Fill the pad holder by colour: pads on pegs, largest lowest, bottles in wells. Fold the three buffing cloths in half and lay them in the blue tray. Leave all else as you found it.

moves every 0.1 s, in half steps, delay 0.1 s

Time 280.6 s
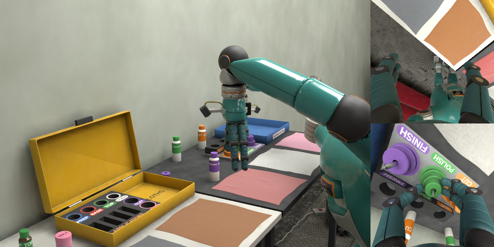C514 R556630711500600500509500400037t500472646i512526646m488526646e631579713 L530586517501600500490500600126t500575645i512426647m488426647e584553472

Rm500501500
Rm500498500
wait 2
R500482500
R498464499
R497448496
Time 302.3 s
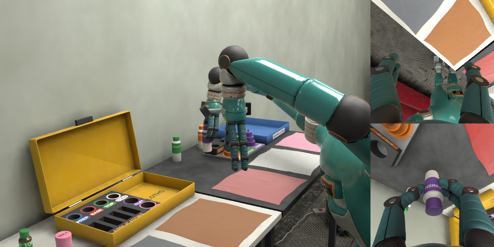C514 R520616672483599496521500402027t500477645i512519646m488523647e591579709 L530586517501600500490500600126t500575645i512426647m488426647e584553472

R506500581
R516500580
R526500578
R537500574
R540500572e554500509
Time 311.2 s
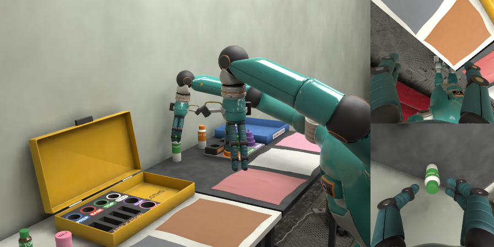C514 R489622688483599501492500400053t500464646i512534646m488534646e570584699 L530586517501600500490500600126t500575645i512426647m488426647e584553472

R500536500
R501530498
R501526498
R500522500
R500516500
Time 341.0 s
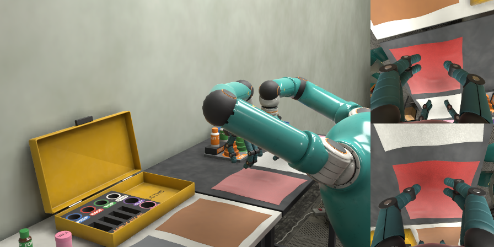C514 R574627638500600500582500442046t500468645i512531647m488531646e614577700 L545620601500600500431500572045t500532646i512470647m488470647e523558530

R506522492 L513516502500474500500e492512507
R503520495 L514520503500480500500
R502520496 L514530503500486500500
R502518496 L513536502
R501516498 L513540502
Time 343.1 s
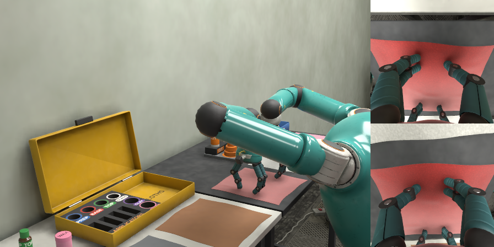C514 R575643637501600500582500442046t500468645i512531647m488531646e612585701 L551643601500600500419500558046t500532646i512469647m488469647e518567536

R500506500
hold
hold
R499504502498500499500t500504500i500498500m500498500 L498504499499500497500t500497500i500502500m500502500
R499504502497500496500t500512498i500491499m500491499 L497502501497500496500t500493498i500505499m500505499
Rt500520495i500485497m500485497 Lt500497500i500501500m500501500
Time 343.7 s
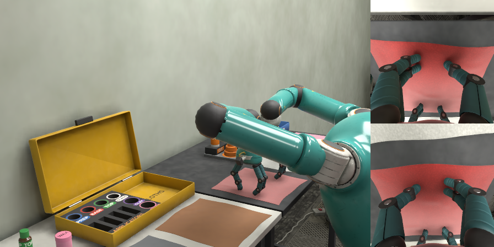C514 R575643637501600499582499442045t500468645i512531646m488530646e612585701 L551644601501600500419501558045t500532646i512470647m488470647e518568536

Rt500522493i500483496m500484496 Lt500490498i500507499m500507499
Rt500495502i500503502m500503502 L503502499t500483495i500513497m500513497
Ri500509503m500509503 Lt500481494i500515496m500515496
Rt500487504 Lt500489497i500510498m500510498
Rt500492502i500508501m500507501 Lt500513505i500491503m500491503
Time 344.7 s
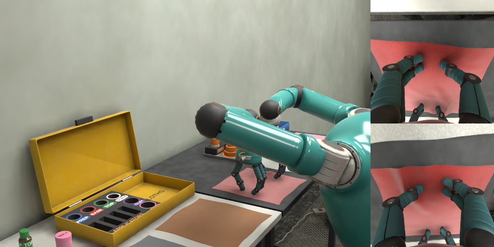C514 R575643637502600499582497442037t500474645i512528647m488528647e612586701 L551644601502600499419502558031t500524645i512475646m488475646e518568536

Ri500498500 Lt500507501
Rm500498500 Lt500507501i500500501m500499500
Li500501500m500501500
R496504503t500497501 L497504501498500499500
R496506503498500499500 L495508502496500496500
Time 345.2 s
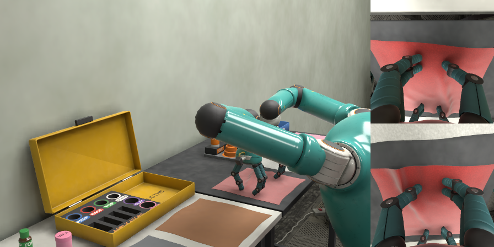C514 R575643637502600499582498442039t500471645i512527647m488527647e612586701 L551644601502600499419502558039t500528645i512472647m488472646e518568536

R496506503 Lt500504501i500501500
R496506503499500497500t500497501i500499500 L497508501497498496500
L497508501
hold
Lt500505502
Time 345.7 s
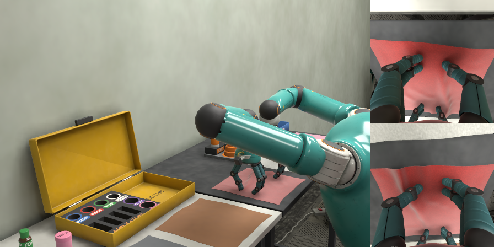C514 R575643637502600498582497442037t500472645i512527647m488526647e612586701 L551644601504600497418505557037t500528645i512473647m488473646e518569537

hold
hold
Lt500505502
hold
Lt500505502
Rt500497502
hold
Lt500506502
hold
R499508502
Rt500496501
hold
Rt500496500
hold
hold
hold
hold
hold
hold
Lt500507501
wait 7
Rt500496502
Lt500507502
hold
Lt500506502
hold
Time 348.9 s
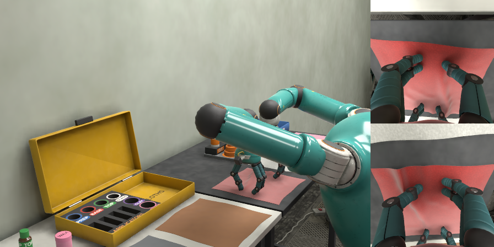C514 R575643637502600499582497443037t500472646i512526647m488526647e612586701 L551643601504600498418504557037t500527646i512473647m488473646e518569537

Rt500496501
hold
hold
hold
hold
Lt500506502
Rt500496500
hold
hold
hold
hold
hold
Lt500506501
hold
hold
hold
Rt500497502
hold
Lt500505501
hold
Rt500497501
Lt500505502
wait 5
Rt500497500
hold
hold
hold
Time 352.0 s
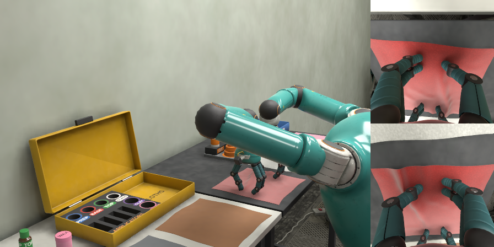C514 R574643637502600498582497443037t500473645i512526647m488526647e612586701 L551643601504600498418504557037t500527645i512473647m488473646e518569537

hold
hold
Rt500497501
hold
hold
hold
hold
hold
hold
Rt500497502i500501500
hold
hold
Rt500497501
Ri500499500
hold
hold
Lt500505501
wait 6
Rt500497500
hold
hold
hold
hold
Rt500497501i500501500
hold
hold
Lt500506502
hold
hold
hold
Rt500497502
hold
hold
Lt500505501
hold
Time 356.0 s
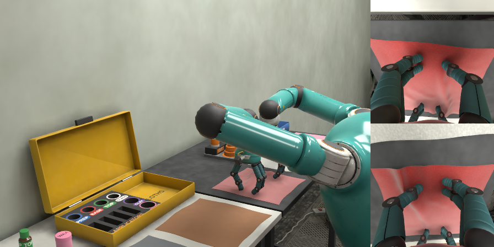C514 R574643637502600498582497443037t500473646i512527647m488526647e612586701 L551643601504600497418505557037t500528645i512473647m488473646e518569537

hold
L498508499
R499506502 L498506499
L498504499
Rt500496500
hold
hold
R499504502
hold
Lt500504502
hold
Rt500497501
Lt500504501
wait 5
Lt500504500
hold
hold
Lt500503501
hold
hold
hold
Rt500497502
hold
hold
Rt500497501
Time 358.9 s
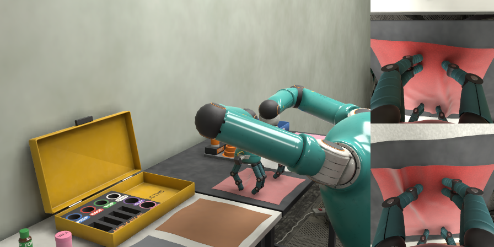C514 R574643637502600498582497443037t500473646i512527647m488526647e612586701 L551643601504600497418505557037t500527645i512473647m488473646e518569537

hold
hold
Rt500497500
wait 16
Lt500503502
hold
hold
Lt500503501
Rt500497501
hold
hold
hold
Lt500504500
hold
hold
Rt500496501
hold
hold
hold
hold
hold
hold
Lt500503501
hold
L498504499
hold
R499502502
hold
Rt500497500
hold
hold
hold
hold
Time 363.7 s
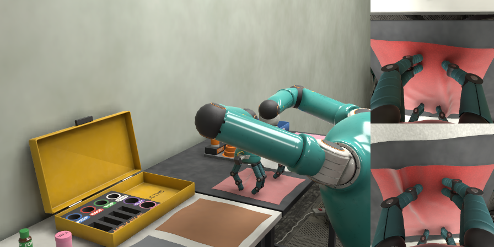C514 R574643637503600498582497442037t500472646i512527647m488526647e612586701 L551643601504600497418505558037t500528645i512473647m488473646e518569537

Rt500498501
hold
hold
Rt500498501
hold
hold
hold
hold
hold
Rt500499500
hold
hold
hold
hold
hold
hold
Lt500502501
hold
Rt500499501
L498504499
Lt500503501
hold
R500504500
hold
hold
hold
hold
Rt500499500
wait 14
Lt500504500
hold
hold
hold
Lt500503501
hold
hold
hold
hold
hold
hold
Lt500502501
Rt500496500i500502500m500503500 Lt500505501i500498500m500498500
Rt500495500 Lt500506501
Rt500495500 Li500498500
Lt500506501
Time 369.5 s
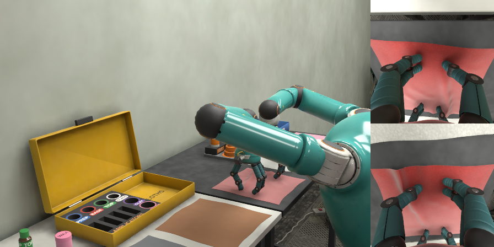C514 R575643637503600498582497442040t500471645i512528647m488529647e612586701 L551643601504600497418505558039t500528645i512472647m488472646e518569537

Rt500501500i500497499m500497499 Lt500502501i500501500m500501500
Rt500507499i500494499m500493499
Rt500512498i500490498m500490498
Rt500499501i500501501m500501501
Rt500497502i500502501m500502501 Lt500499500i500501500m500501500
Rt500494502 Lt500493499i500506499m500505499
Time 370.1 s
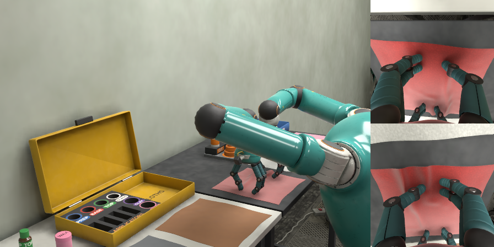C514 R575644637503600498582496442026t500478644i512522646m488522646e612586702 L551643601504600497418505557038t500528645i512473647m488472646e518569537

Rt500498501i500499500m500499500 Lt500498500i500502500m500502500
Rt500498501i500499500m500499500 Lt500489497i500508498m500508498
Rt500500501i500498500m500497500 Lt500499500i500501500m500500501
Rt500505499i500495499m500495499 Lt500493498i500506499m500505499
Rt500512496i500490497m500490497 Lt500502502i500499501m500500501
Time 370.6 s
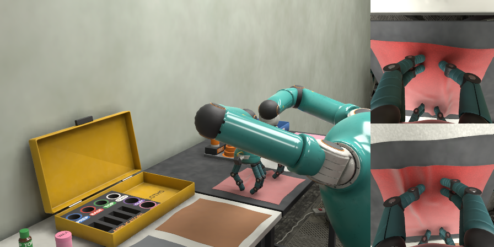C514 R575643637503600498582497442029t500477645i512524646m488523647e612586701 L550644601504600497418505557026t500521644i512479645m488478645e517569537

Rt500499500i500499500m500500501 Lt500496499i500503499m500504499
Rt500495502i500503501m500503501 Lt500503502i500498501m500499501
hold
Rt500495502m500504501 Lt500504502
Lt500504501
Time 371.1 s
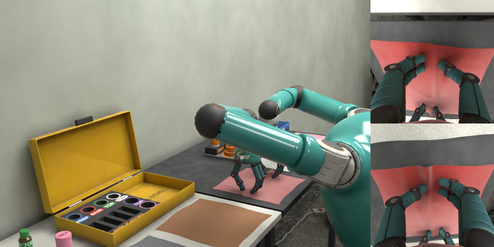C514 R575643637503600498582496442024t500480644i512521646m488521646e612586701 L551644601504600497418505557025t500521645i512479646m488479646e518569537

Rt500495501m500501500 Lt500505501
hold
Rt500494502 Lt500505502
Rt500497501 Lt500503501m500501500
Rt500504499i500496499m500496499 Lt500498499i500503499m500503499
Rt500510497i500492498m500491498 Lt500498500i500503500m500503500
Rt500518493i500486495m500485495 L499504502t500494499i500505499m500505499
Rt500522490i500483493m500482493 Lt500485495i500511496m500511496
Rt500492503i500504502m500504502 Lt500499500i500502500m500502500
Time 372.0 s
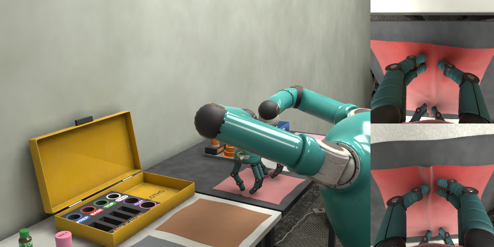C514 R574644637503600498582496442009t500488642i512514644m488514644e612586701 L550644601504600497418505557021t500519644i512481646m488481646e517569537

Rt500485507m500510505 Lt500494498i500506499m500506499
Ri500509505m500510505 Lt500507503i500495502m500495502
Rt500495503i500503502m500503502 Lt500502502i500498501m500499501
Rt500496502 Lt500506503i500497502m500496502
Rt500501500i500498499m500497499 Lt500501501i500501500m500501500
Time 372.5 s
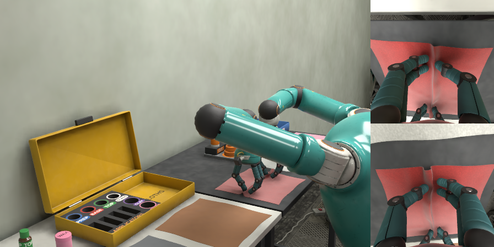C514 R575643637503600498582496442016t500484644i512517647m488516647e612586701 L551644601504600497418506557012t500514643i512484646m488485646e517569537

Rt500508497i500492497m500492497 Lt500493498i500508498m500508498
Rt500514494i500487495m500487495 Lt500486494i500513495m500514495
Rt500512495i500490497m500490497 Lt500488495i500511496m500511496
Rt500505498i500495499m500495499 Lt500509504i500495502m500494502
Rt500500501i500500501m500499500 Lt500513506i500491504m500490504
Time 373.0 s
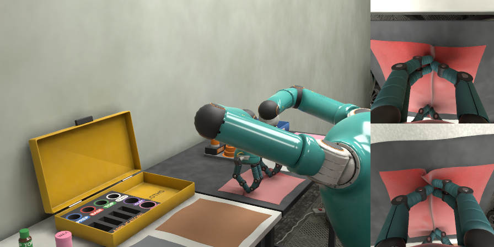C514 R574644637503600498582496442000t500494641i512507643m488507644e612586701 L551644601504600497418506557000t500506641i512493643m488493643e517569537

Rt500497502i500502502m500501501 Lt500514505i500491503
Rt500496503i500503502m500502502 Lt500510503i500496501m500496501
Ri500503502 Li500499500
Rt500492503i500506502m500507502 L500500500t500508503
Rt500492502 Lt500508503m500501500
Rt500492502i500505501m500506501 Lm500501500
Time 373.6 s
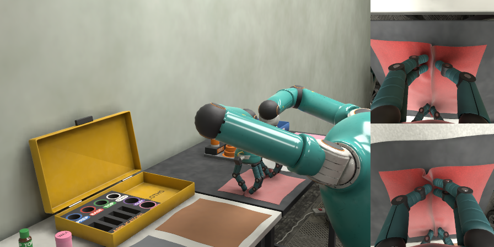C514 R575643637503600498582496442003t500490644i512510646m488509646e612586701 L551643601505600497418506557014t500515645i512484647m488484647e518569537

Rt500493502
Rt500493502
hold
hold
R499500502t500494502 L497500501502500501500
R499498502501500503500t500492502i500502500m500502500 L497498501503502504500t500507502i500499500m500498500
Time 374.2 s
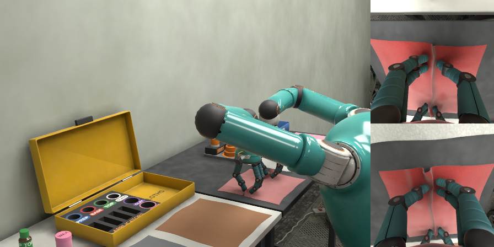C514 R575643637503600498582496442014t500484645i512515647m488515647e612586701 L551643601504600497418505557015t500517646i512484647m488485647e518569537

R500498500t500492502 Lt500508501i500497500m500497500
Ri500502500 L503498499t500505500i500499500m500498500
R503500499t500494500i500504500m500504500 L504498497t500507499i500495500m500495500
R504500497t500497500i500502500m500502500 L504500497t500501499i500498500m500497500
R504500497t500494499i500505500m500505500 L504500497t500501499i500494500m500494500
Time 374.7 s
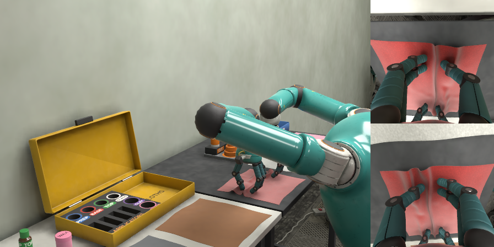C514 R575643637502600499582498442026t500475647i512518647m488518647e612586702 L551643600503600498419504558028t500526646i512481647m488481647e518568536

R504500496t500499499i500503500m500503500 L505500498t500498499i500496500m500496500
R504500496i500505500m500505500 L506500496t500502499i500494500m500494500
R504500497 L506500496t500502500
R503500499t500501500 Li500497500
hold
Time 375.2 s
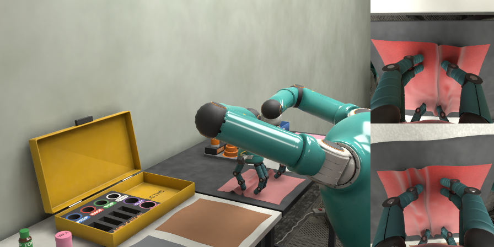C514 R576643636502600499582498442033t500473646i512524647m488524647e612585701 L553643600503600498419504558035t500527645i512475647m488474647e518568536

hold
R500506500 L500506500
R500510500t500501500i500499500m500499500 L500510500t500499500i500501500m500501500
Rt500505499i500496499m500496499 L500508500t500495499i500503499m500503499
Rt500501500i500499500m500499500 Lt500499500i500501500m500501500
Rt500505499i500496499m500496499 L501506498t500496499i500503499m500503499
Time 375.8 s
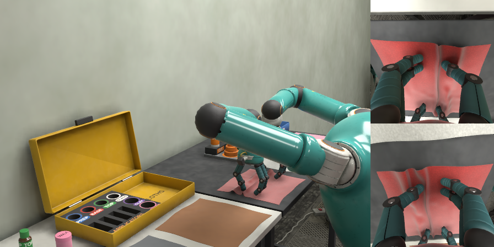C514 R576643636501600499582498442032t500475645i512524647m488523647e612586702 L553644600502600498419503558035t500527645i512475646m488475646e518568536

Rt500509497i500493498m500493498 Lt500492498i500506499m500506499
Rt500516494i500488496m500488496 Lt500484495i500511497m500511497
Rt500520493i500486496m500487496 Lt500479493i500514496m500514496
Rt500512496i500490497 Lt500485495
Rt500502501i500497500m500497500 Lt500496500i500505500m500505500
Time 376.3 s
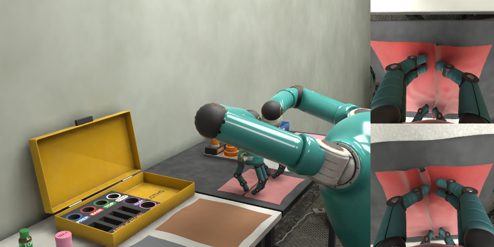C514 R576644636502600499582498442006t500490640i512512643m488512643e612586702 L553644600503600498419503558010t500512641i512485644m488485644e518569536

Rt500497502i500501501m500501501 Lt500502502i500500501m500500501
Rt500493504i500505503m500505503 Lt500508504i500495503m500495503
Rt500489504i500509503m500509503 Lt500512505i500491503m500491503
Rt500489504i500509503m500509503 Lt500512504i500490503m500490503
R500502500t500490504i500509503m500509503 Lt500512503i500491502m500490502
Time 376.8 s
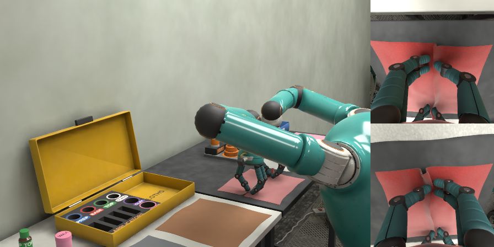C514 R576644636502600499582498442006t500488642i512511644m488512644e612586702 L553644600503600498419504558009t500513643i512487645m488487645e518569536

Rt500491503i500508502m500507502 Lt500511503i500493502m500492502
Rt500491503i500507502m500507502 Lt500510502i500494501
Rt500491503i500506502 Lt500509503i500495501m500495501
Rt500499501i500499500m500499500 Lt500500501i500502500m500501500
Rt500505499i500495499m500494499 Lt500493498i500508498m500507498
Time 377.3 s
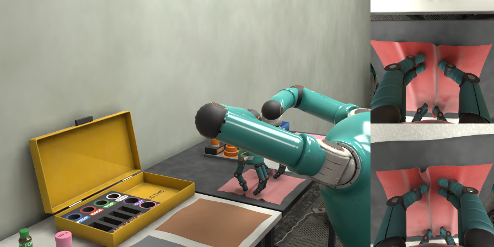C514 R576643636502600499582498442019t500482645i512519646m488519647e612586701 L553644600503600498419503558026t500521645i512478647m488478647e518568536

Rt500510497i500491497m500490497 Lt500486495i500514496m500513496
Lt500484494i500514496m500513496
Rt500506498i500495499m500495499 Lt500491497i500507498m500507498
Rt500501500i500499500m500500501 Lt500499501i500501500m500502500
Rt500499501i500501501 Lt500503502i500499501m500499501
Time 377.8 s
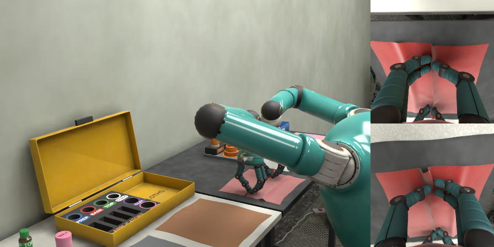C514 R576644636502600499582498442003t500490642i512511644m488510644e612586702 L553644600503600498419504558000t500506640i512492643m488491643e518569536

Rt500497501i500502501m500502501 Lt500505503i500497502m500497502
Rt500495502i500504502m500504502 Lt500508503i500494502m500494502
Rt500493503i500505502m500506502 Lt500509503i500492502m500493502
Lt500509503i500492502m500493502
Rt500493503i500505502m500506502 Lt500509503i500494502m500494502
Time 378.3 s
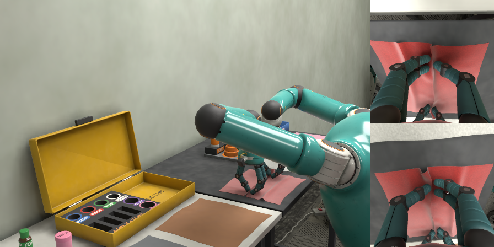C514 R576644636502600499582498442005t500489643i512512645m488511645e612586702 L553644600503600498419504558008t500512643i512487645m488487645e518568536

Rt500495502i500503501m500503501 Lt500505502i500497501m500497501
Rt500496502 Lt500498500i500502500m500502500
Rt500500501i500499500m500499500 Lt500492498i500507498m500507498
Rt500503499i500497499m500496499 Lt500488495i500510496m500510496
Rt500504499i500496499 Lt500487495i500511496m500511496
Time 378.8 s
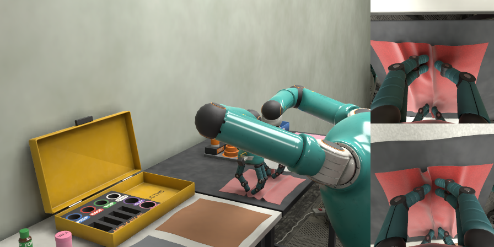C514 R576644636502600499582498442007t500489644i512513646m488513646e612586702 L553644600503600498419504558007t500511643i512487645m488487645e518568536

Rt500503499 Lt500491496i500508497m500508497
Rt500501500i500499500m500498500 Lt500497500i500504500m500504500
Rt500499501m500499500 Lt500500501i500502501m500502501
Rt500498501i500502501 Lt500501502i500500501m500500501
Rt500498501m500500501 Lt500502502
Rt500497501m500501501 Lt500502502i500499501m500499501
Rt500497502i500502501 Lt500502501
L500500500502500501500t500504501i500497501m500497501
Rt500497502i500502501 L500498500503500504500t500507502i500495501m500495501
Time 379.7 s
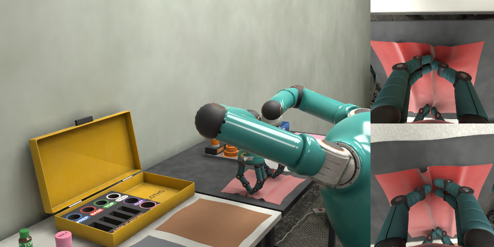C514 R576644636502600498582498443003t500490644i512511645m488511646e612586702 L553644600503600498419504558000t500506643i512492645m488492645e518568536

L504496497504500506500t500512502i500490501m500490501
L507494495505500507500t500508501i500494501m500494501
L507494495t500509501i500491501m500492501
L507496495503500504500t500505501i500495501m500495501
L506500496t500507500i500493500m500493500
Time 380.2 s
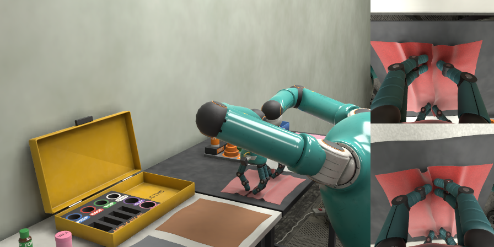C514 R576644636502600498582498443003t500491644i512511646m488511646e612586702 L554643599498600501419498558017t500518645i512483646m488483646e518567535

L505502498t500505500i500495500
L503504499m500496500
L500508500
hold
L500504500
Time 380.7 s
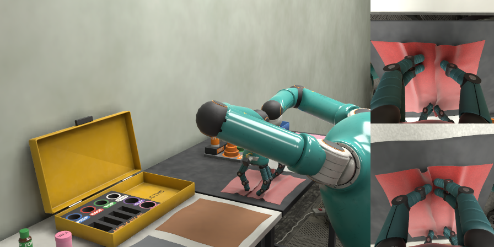C514 R576644636502600498582498442003t500491644i512511646m488511646e612586702 L555643598497600502419497558031t500525646i512477646m488477646e518567535

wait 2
L497504501t500497499i500501500m500501500
Lt500493498i500504499m500504499
Lt500497499i500502500m500501500
L496504503t500494498i500506499m500506499
Lt500501500i500500501m500500501
L495504502t500493499i500506499m500506499
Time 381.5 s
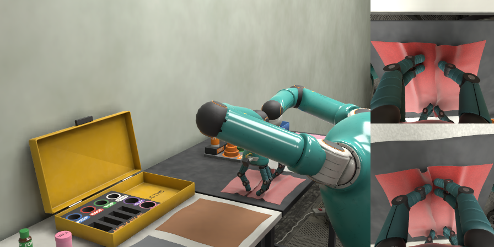C514 R576644636502600499582498442003t500491644i512511646m488511646e612586702 L555644598498600502419497558025t500520644i512478646m488478646e518567536

L495504502t500503502i500501501m500501501
Lt500497500i500504499m500504499
L494504504t500503502i500499501m500501501
Lt500496499i500504499m500504499
Lt500502501i500500501m500501500
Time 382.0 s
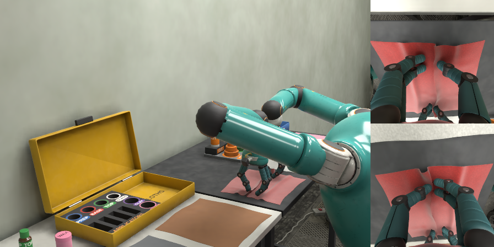C514 R576644636502600499582498442003t500491644i512511646m488511646e612586702 L554643599498600502419497558021t500518645i512478646m488481646e518567536

Lt500495499i500505499m500504499
Lt500503501i500505500m500499501
Li500506500
Li500507500
Li500507500m500499500
Lt500505500i500503500m500495500
L496500503499500497500
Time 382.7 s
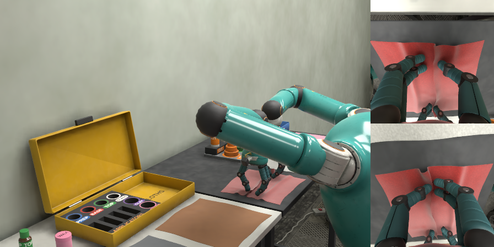C514 R576644636502600499582498442003t500491644i512511646m488511646e612586702 L554643599498600501419497558023t500520645i512478647m488482647e518567536

L496494503498500495500i500502499
L497488501496500494500t500506500i500495499m500493500
L500484500495500493500t500503500i500495500m500497500
L500488500495500493500t500510500i500487500m500490500
Lt500517500i500481500m500483500
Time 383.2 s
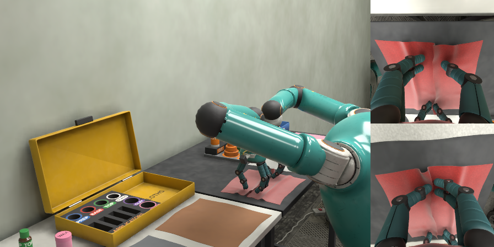C514 R576644636502600499582498443003t500491644i512511646m488511646e612586702 L554641599502600499419503558034t500527646i512476646m488474647e518567535

Lt500523500i500475500m500476500
Lt500526500i500473500m500473500
Lt500525500i500476500m500473500
Lt500518500i500480499m500481499
Lt500511499m500489499
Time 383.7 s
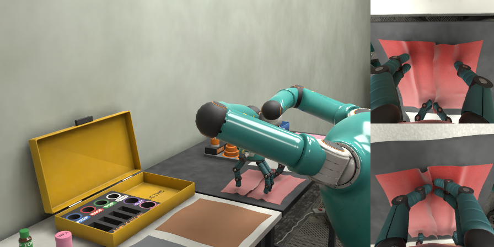C514 R576644636502600498582498443003t500491644i512511646m488511646e612586702 L554640599504600497419505558098t500558646i512443647m488442648e518567535

Lt500507499
hold
Lt500502500i500499500
Lt500499500
Lt500499500
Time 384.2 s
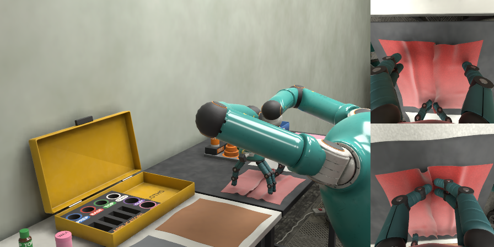C514 R576644636502600498582498443003t500491644i512511646m488511646e612586702 L554641599504600497419505558123t500571645i512431646m488432647e518567535

L499506502
L499512502
L498512499
L500510500
L500508500
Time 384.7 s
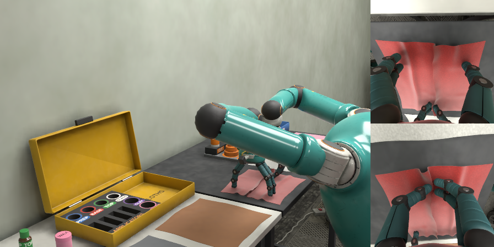C514 R576644636502600498582498443003t500491644i512511646m488511646e612586702 L554642599504600497419505558122t500570645i512431646m488432647e518568536

L500508500
hold
L499502502
L494502504e503496504
L490502506
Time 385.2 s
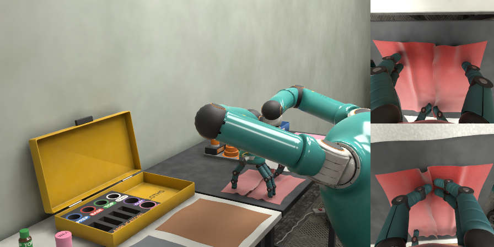C514 R576644636502600499582498443003t500491644i512511646m488511646e612586702 L554643599504600498419504558121t500570645i512431646m488432647e517569536

L487502509t500501500
L484502510
L484502510t500502500
L485502508498500499500
L487502509t500503499
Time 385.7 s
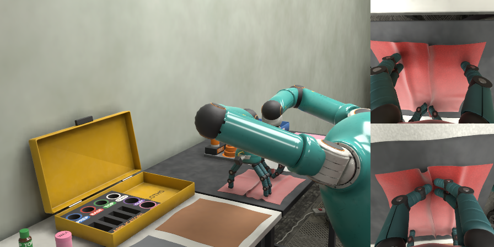C514 R576644636502600499582498442003t500491644i512511646m488511646e612586702 L551643601504600498419504558120t500568646i512431646m488432647e518569536

L487504509
L489504508t500503499
L491502504t500504499
L494502504
hold
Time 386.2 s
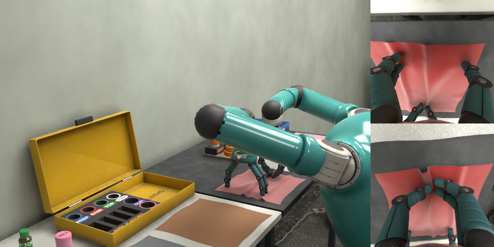C514 R576644636502600499582498442003t500491644i512511646m488511646e612586702 L548643603504600497419504558122t500570646i512431646m488432647e517569537

hold
L500496500500500500500
L501490498502500501500
L507490495503500504500
L513492491t500499500
L516498490t500498500
